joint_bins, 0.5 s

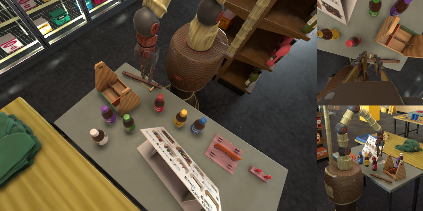R joints 8 -4 31 111 0 42 -27, 457 -60 243, -1 0 -100, 33 -94 0, 22. Torso joints 268. Base. Camera 795 222 812, -39 -22 -89, -60 79 6

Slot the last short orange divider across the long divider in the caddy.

68 120 130 137 127 123 134 42 128 128 128 128
